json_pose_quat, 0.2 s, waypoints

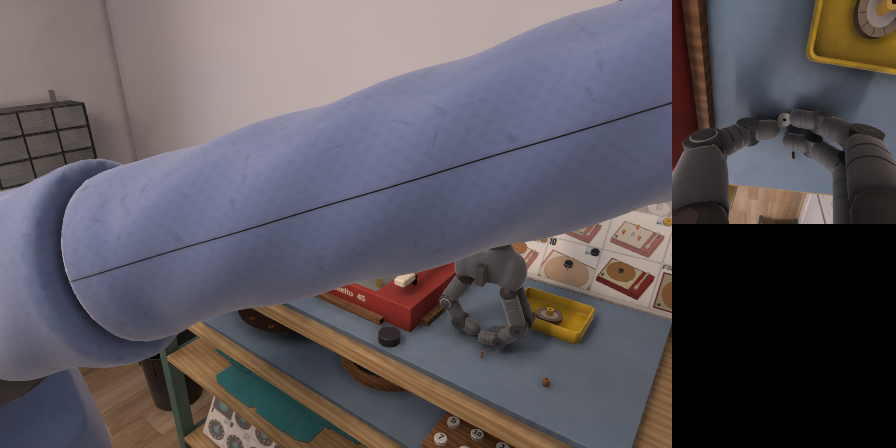R 677 -413 19, 0 0 -100, 8 -100 0, 6, tips 0 -16 159, 15 16 161, -15 9 159. Base. Camera 29 -657 506, 69 61 -39, 65 -76 -3
{"arm": {"position": [0.677, -0.413, 0.019], "rotation": [0.001, -0.999, -0.038, 0.002], "gripper": 0.006, "thumb": [0.000, -0.016, 0.159], "index": [0.015, 0.016, 0.161], "middle": [-0.015, 0.009, 0.159]}, "base": [0.000, 0.000, 0.000]}

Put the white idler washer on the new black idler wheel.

{"arm": {"position": [0.677, -0.412, 0.027], "gripper": 0.000, "thumb": [0.000, -0.013, 0.158], "index": [0.015, 0.011, 0.159], "middle": [-0.015, 0.010, 0.159]}}
